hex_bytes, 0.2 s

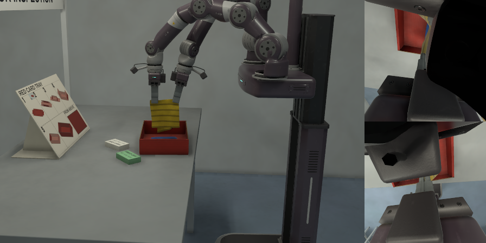R -22 391 1808, -24 97 0, -2 0 100, 3. L -113 395 1810, 0 100 0, 3 0 -100, 2. Base. Camera 580, 0 26 97, 100 -1 0

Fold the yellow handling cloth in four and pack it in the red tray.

7D98A8878800800800F4780D75E8798147F87EBF50800800800
